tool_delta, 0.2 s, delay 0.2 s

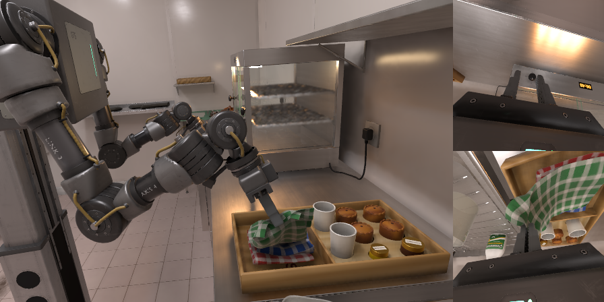R 81 307 496, 43 89 -11, 0 13 99, 4. L -66 334 1100, 59 81 4, -7 0 100, 33. Base. Camera 456, -2 30 95, 100 7 0

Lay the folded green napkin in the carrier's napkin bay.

R505524516507509498496 B500500500
